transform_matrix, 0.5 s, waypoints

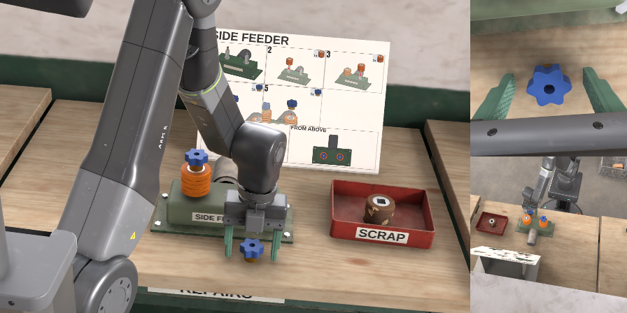R 403 -208 19, 0 0 -100, 6 -100 0, 74. Base. Camera -588 -251 833, 85 7 -52, 12 -99 6
matrix: 0.998 0.063 -0.003 0.403 0.063 -0.998 0.002 -0.208 -0.003 -0.002 -1.000 0.019; gripper: 0.074
base: 0.000 0.000 0.000

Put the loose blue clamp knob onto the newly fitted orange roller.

matrix: 0.998 0.063 -0.003 0.403 0.063 -0.998 0.002 -0.209 -0.003 -0.002 -1.000 0.019; gripper: 0.011
